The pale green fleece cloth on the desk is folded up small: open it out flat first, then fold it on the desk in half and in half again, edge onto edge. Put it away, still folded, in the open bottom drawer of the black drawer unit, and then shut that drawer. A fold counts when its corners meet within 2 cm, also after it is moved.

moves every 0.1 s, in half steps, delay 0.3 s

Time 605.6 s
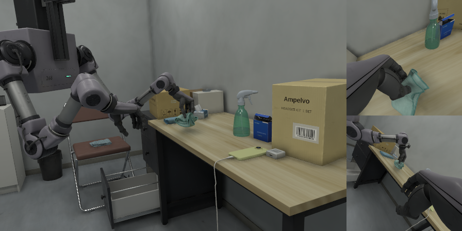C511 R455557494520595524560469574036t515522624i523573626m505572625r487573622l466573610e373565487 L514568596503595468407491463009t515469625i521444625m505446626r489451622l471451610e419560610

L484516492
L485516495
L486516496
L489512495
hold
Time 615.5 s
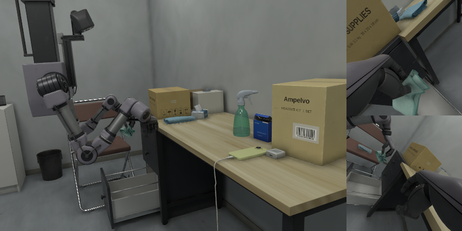C511 R458592602504595531511469594036t515522624i523573626m505572625r487573622l466573610e391599553 L417602692500600500402500481008t515469625i521445626m505447627r489452622l472452610e336603662

R500542500e500542500 L500542500e500542500
R500542500e500542500 L500542500e500542500
R500544500e500544500 L500544500e500542500
R500542500e500542500 L500540500e502542501
R500542500e500542500 L500540500e500542500
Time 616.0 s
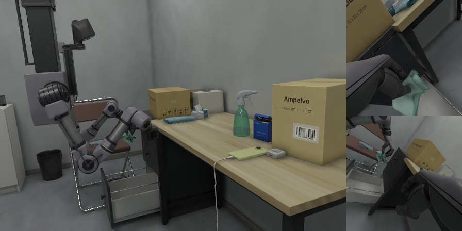C511 R458603602504595531511469594036t515522624i523573626m505572625r487573622l466573610e391610553 L417614692500600500402500481008t515469625i521445626m505447627r489452622l472452610e336615662

R500542500e500542500 L500542500e500542500
R500542500e500542500 L500542500e500542500
R500542500e500542500 L500542500e500542500
R500540500e500542500 L500540500e502542501
R500540500e500542500 L500540500e502542501
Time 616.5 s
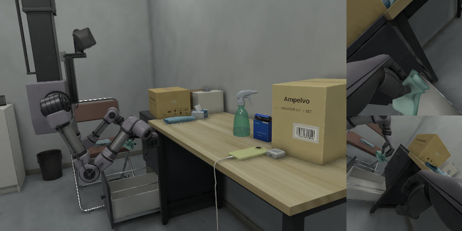C511 R458615602504595531511469594036t515522624i523573626m505572625r487573622l466573610e391621553 L417625692500600500402500481008t515469625i521445626m505447627r489452622l472452610e336626662

R500542500e500542500 L500542500e500542500
R500542500e500542500 L500542500e500542500
R500542500e500542500 L500542500e500542500
R500540500e502542501 L500540500e502542501
R500534500e504540500 L500534500e505542503
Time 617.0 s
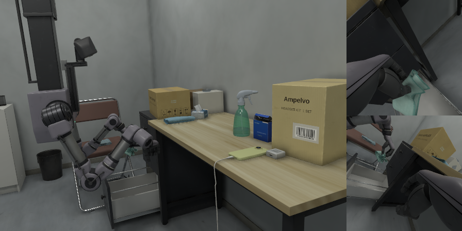C511 R458626602504595531511469594036t515522624i523573626m505572625r487573622l466573610e391632553 L417636692500600500402500481008t515469625i521445626m505447627r489452622l472452610e336637662

R500526500e506538501 L500528500e510540502
R500518500e504526500 L502520501e507528503
R500512500e502512501 L502510501e502512501
L500504500
hold
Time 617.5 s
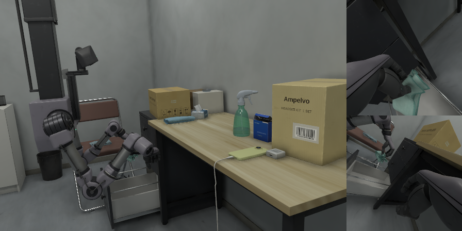C511 R458635602504595531511469594036t515522624i523573626m505572625r487573622l466573610e392643553 L417646692500600500402500481008t515469625i521445626m505447627r489452622l472452610e337648663

hold
hold
hold
L500524509497500501500
L498552519496502500500
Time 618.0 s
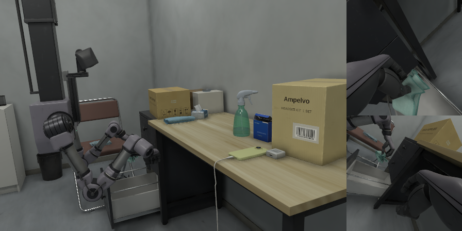C511 R458637602504595531511469594036t515522624i523573626m505572625r487573622l466573610e392645553 L417647692500600500402500481008t515469625i521445626m505447627r489452622l472452610e337650663

R499500502 L495580529494502499500
L494598537491502500500
L496606538491504500500
L497610539491504500500
L502608534489502499500
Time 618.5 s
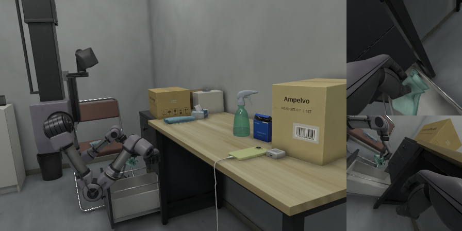C511 R458637602504595531511469594036t515522624i523573626m505572625r487573622l466573610e392644553 L417659696499600496402499482008t515469625i521445626m505447627r489452622l472452610e327649671

L503608532489502499500
L507608528489502499500
L511606523487502500500
L517602517482500500500
L520600514481498502500
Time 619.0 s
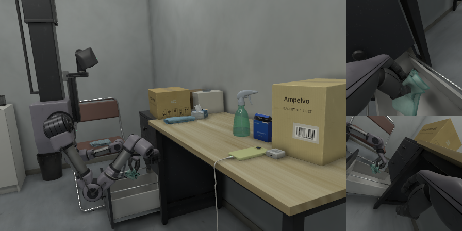C511 R458637602504595531511469594036t515522624i523573626m505572625r487573622l466573610e392644553 L417688705498599487401496485008t515469625i521446626m505447627r489452622l472452610e317644683

L522598510481498502500
L523600507481498502500
L522594506484498501500
L520590505486498502500
L514574504490500502500
